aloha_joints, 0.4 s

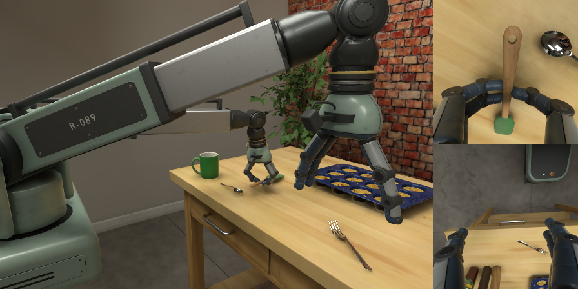R joints 41 109 151 0 -109 -131, 457 -525 244, 0 0 -100, 0 100 0, 126, tips 0 -75 146, 12 74 147, -12 74 147. L joints -12 87 276 -2 -79 -50, 765 20 24, 15 0 -99, -45 89 -7, 11, tips 0 16 129, 12 -11 130, -12 -11 130. Torso joints 691. Camera 82 -785 421, 51 83 -23, 85 -53 -2
[-0.216, 1.521, 0.276, -0.030, -1.377, -0.875, 0.08, 0.000, 0.016, 0.129, 0.012, -0.011, 0.130, -0.012, -0.011, 0.130, 0.716, 1.906, 0.151, 0.000, -1.906, -2.287, 1.00, 0.000, -0.075, 0.146, 0.012, 0.074, 0.147, -0.012, 0.074, 0.147, 0.691]

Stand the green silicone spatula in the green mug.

[-0.215, 1.554, 0.275, -0.030, -1.409, -0.877, 0.00, 0.000, 0.009, 0.125, 0.012, -0.005, 0.127, -0.012, -0.005, 0.128, 0.716, 1.906, 0.151, 0.000, -1.906, -2.287, 1.00, 0.000, -0.075, 0.146, 0.012, 0.074, 0.147, -0.012, 0.074, 0.147, 0.691]
